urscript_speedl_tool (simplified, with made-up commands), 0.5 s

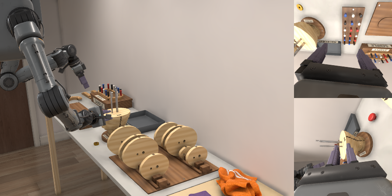R -219 639 1751, 45 25 86, 20 91 -37, 24. L -381 558 2075, 32 94 11, -33 0 94, 94. Base. Camera 818, -1 30 95, 100 4 0

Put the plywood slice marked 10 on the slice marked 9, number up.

right: speedl(in_tool([0.178, 0.037, -0.036, -0.43, -0.03, -0.55]), a=5)
right: rq_move(191)
left: speedl(in_tool([0.000, 0.000, 0.000, 0.00, 0.00, 0.00]), a=5)
left: rq_move(0)
set_base([0.000, 0.000, 0.000])
